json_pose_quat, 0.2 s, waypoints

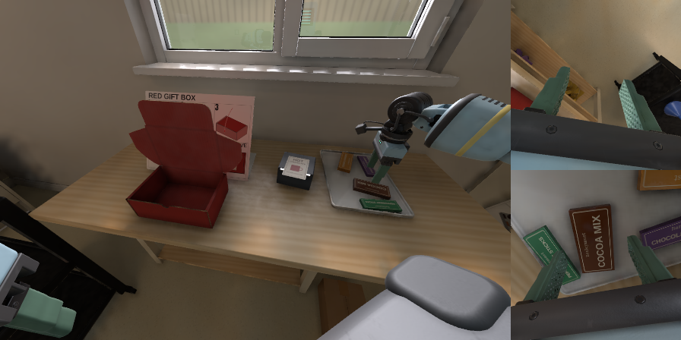R 455 -573 81, 0 -1 -100, 73 -68 0, 73. L 348 169 202, 0 0 -100, 0 100 0, 60. Base. Head -25 39. Camera 227 -36 439, 70 -33 -63, -42 -91 0
{"right": {"position": [0.455, -0.573, 0.081], "rotation": [0.004, 0.918, 0.397, -0.002], "gripper": 0.073}, "left": {"position": [0.348, 0.169, 0.202], "rotation": [0.001, 0.000, 1.000, 0.000], "gripper": 0.060}, "base": [0.000, 0.000, 0.000], "head": [-0.437, 0.682]}

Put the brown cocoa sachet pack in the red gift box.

{"right": {"position": [0.455, -0.573, 0.080]}, "left": {"position": [0.349, 0.169, 0.202], "rotation": [0.000, 0.000, 1.000, 0.000]}, "base": [0.033, 0.027, -0.054]}
